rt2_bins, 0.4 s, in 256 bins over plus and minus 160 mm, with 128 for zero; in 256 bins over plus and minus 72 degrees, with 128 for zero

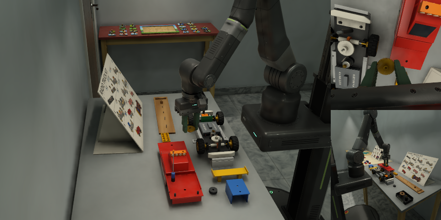R 439 83 117, 0 0 -100, 96 29 0, 33. Base. Camera 673 1165 776, -11 -88 -47, -99 13 0

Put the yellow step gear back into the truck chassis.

0 62 112 134 129 128 105 192 128 128 128
